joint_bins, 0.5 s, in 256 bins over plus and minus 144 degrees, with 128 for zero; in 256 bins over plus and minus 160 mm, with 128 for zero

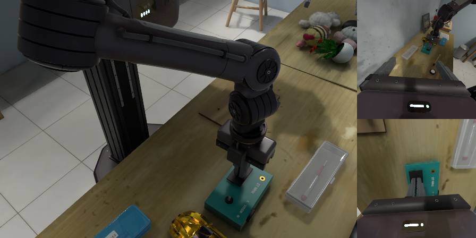R joints 112 32 -126 99 -62 15 -113, 495 -164 48, 0 1 -100, 100 -4 0, 3. L joints 48 85 -39 105 -46 47 -114, 502 250 270, 28 -88 -39, -94 -33 7, 110. Torso joints 622. Base. Camera 633 -543 619, -44 54 -72, 80 59 -5

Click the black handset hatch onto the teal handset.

126 127 128 127 129 127 128 1 128 127 128 127 127 128 128 255 128 128 128 128
